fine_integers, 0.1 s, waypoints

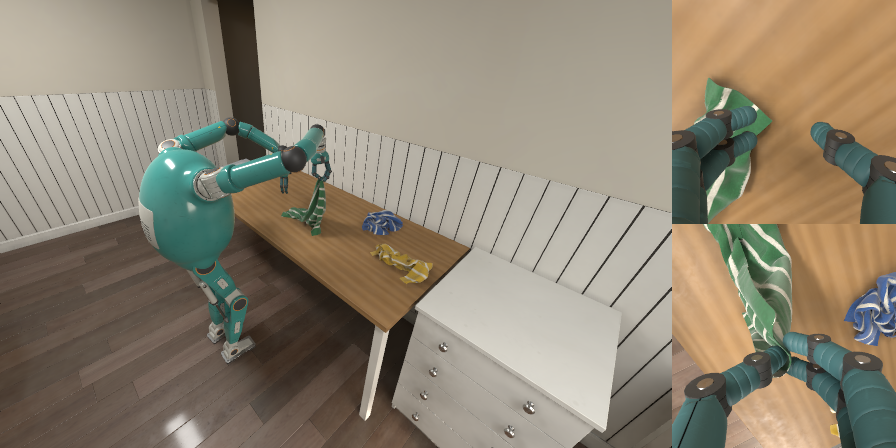R 510 -315 1122, 17 0 -99, 91 -39 16, 0, tips 0 -6 144, 12 7 145, -12 7 146. L 537 36 931, 1 -1 -100, 73 68 0, 43, tips 0 31 146, 12 -30 147, -12 -30 146. Base. Camera -407 -1263 1666, 63 58 -52, 70 -72 5
50978,-31519,112218,25337,16786,2160,0,0,-606,14353,1151,742,14549,-1152,705,14587,53726,3633,93104,12449,28682,-144,4327,0,3061,14555,1152,-2981,14664,-1151,-2971,14648,0,0,0

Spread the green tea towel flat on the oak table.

50958,-31482,112204,25342,16789,2163,0,0,258,13949,1152,74,14306,-1151,23,14310,54547,384,90724,12328,28701,-32,4295,0,3040,14554,1151,-2918,14664,-1151,-2908,14648,-22,-44,-1
